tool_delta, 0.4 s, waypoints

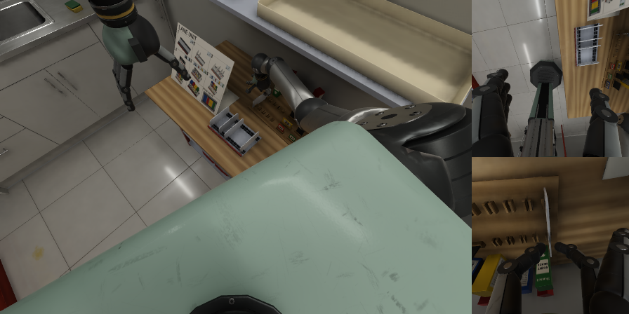R 147 727 711, 20 94 28, -67 -8 74, 13, tips 0 -16 145, 23 99 133, 0 14 146, -23 102 129. L -190 318 326, 0 100 0, 86 0 52, 126, tips 0 76 145, 23 -74 147, 0 -74 147, -23 -74 147. Base. Head -31 66. Camera 820, 0 91 40, 100 0 0

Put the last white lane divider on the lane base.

R503501510500499500501t500501500i500504497m500501500r500500500 L500500500 B500500500
